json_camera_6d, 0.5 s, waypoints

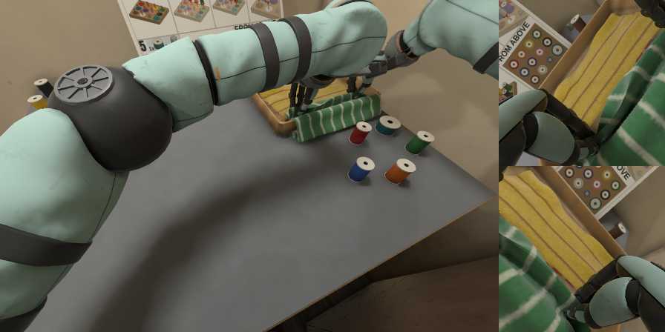R 266 -182 485, 3 64 77, -41 -69 59, 0, tips 12 35 105, 15 45 106, 3 42 104. L 117 -130 447, 1 64 77, 25 74 -62, 0, tips 11 -33 104, 16 -44 106, 4 -44 105. Base. Head 0 28. Camera 314, 0 -60 -80
{"right": {"position": [0.266, -0.182, 0.485], "rotation": [-0.912, 0.333, -0.239, -0.408, -0.694, 0.594], "gripper": 0.000, "thumb": [0.012, 0.035, 0.105], "index": [0.015, 0.045, 0.106], "middle": [0.003, 0.042, 0.104]}, "left": {"position": [0.117, -0.130, 0.447], "rotation": [0.968, -0.201, 0.152, 0.252, 0.741, -0.622], "gripper": 0.000, "thumb": [0.011, -0.033, 0.104], "index": [0.016, -0.044, 0.106], "middle": [0.004, -0.044, 0.105]}, "base": [0.000, 0.000, 0.000], "head": [0.000, 0.489]}

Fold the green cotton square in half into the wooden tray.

{"right": {"position": [0.266, -0.182, 0.485], "rotation": [-0.912, 0.333, -0.239, -0.409, -0.693, 0.594], "gripper": 0.015, "thumb": [0.013, 0.026, 0.104], "index": [0.018, 0.053, 0.105], "middle": [0.003, 0.053, 0.105]}, "left": {"position": [0.117, -0.130, 0.446], "rotation": [0.968, -0.201, 0.152, 0.252, 0.741, -0.623], "gripper": 0.015, "thumb": [0.012, -0.026, 0.104], "index": [0.017, -0.053, 0.105], "middle": [0.004, -0.053, 0.105]}, "base": [0.000, 0.000, 0.000], "head": [0.000, 0.489]}
